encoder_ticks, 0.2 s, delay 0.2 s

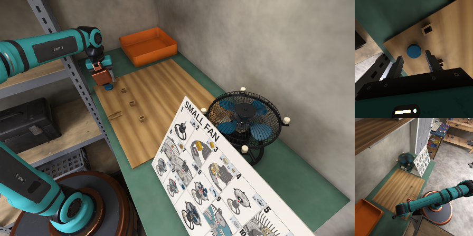R joints -42 -5 111 0 74 146, 459 352 56, 0 0 -100, 97 -24 0, 58. Base. Camera 385 -523 637, 31 59 -74, 86 -51 -5
1576,1987,3312,2047,2891,3705,58,0,0,2048

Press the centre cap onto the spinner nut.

1577,1995,3344,2047,2851,3704,58,0,0,2048
